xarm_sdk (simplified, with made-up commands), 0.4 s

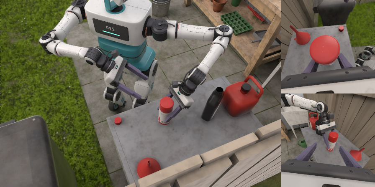R 387 276 244, -9 82 -57, 99 11 0, 100. L 410 402 109, 44 -38 -81, -65 -76 0, 65. Camera 948 532 1121, -50 -23 -83, -39 92 -2
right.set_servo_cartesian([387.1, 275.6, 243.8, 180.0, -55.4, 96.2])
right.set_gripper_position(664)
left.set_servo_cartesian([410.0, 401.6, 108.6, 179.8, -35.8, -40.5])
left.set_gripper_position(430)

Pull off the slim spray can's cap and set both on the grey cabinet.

right.set_servo_cartesian([387.0, 275.5, 243.9, 180.0, -55.4, 96.2])
left.set_servo_cartesian([385.9, 334.2, 98.7, 180.0, -35.6, -62.6])
left.set_gripper_position(363)
